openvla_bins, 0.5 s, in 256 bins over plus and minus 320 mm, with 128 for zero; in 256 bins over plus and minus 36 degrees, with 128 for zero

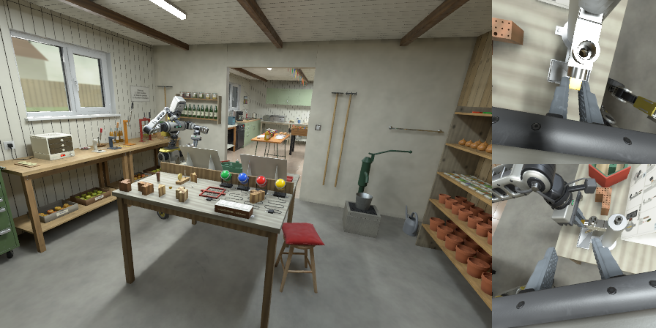R -726 -429 2476, 63 73 26, 9 27 -96, 50. L -578 -201 2535, -16 98 -6, -94 -14 30, 15. Base. Camera 718, 5 -96 -27

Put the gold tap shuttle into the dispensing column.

128 128 128 128 128 128 116 128 128 128 128 128 128 69 128 128 128
